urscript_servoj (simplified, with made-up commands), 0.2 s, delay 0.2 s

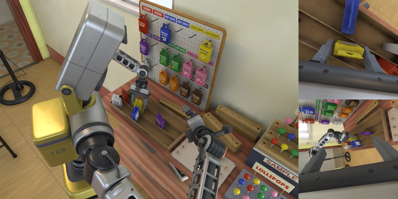R joints 72 73 -65 122 -56 46 -151, 405 -126 355, 23 85 -47, 26 -52 -81, 110. L joints 84 66 -115 102 101 -66 -109, 338 298 65, -25 -21 -94, -65 76 0, 66. Torso joints 477. Base. Camera 62 -569 1002, 26 66 -70, 92 -38 -1
right: servoj([1.2578, 1.2717, -1.1328, 2.1322, -0.9842, 0.7958, -2.6389])
right: rq_move(0)
left: servoj([1.4575, 1.1514, -2.0066, 1.7865, 1.7572, -1.1444, -1.9101])
left: rq_move(101)
set_torso([0.477])
set_base([0.000, 0.000, 0.0000])

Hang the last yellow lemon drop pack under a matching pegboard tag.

left: servoj([1.4535, 1.1512, -2.0055, 1.7826, 1.7562, -1.1424, -1.9138])
left: rq_move(134)
set_base([0.000, 0.000, 0.0003])
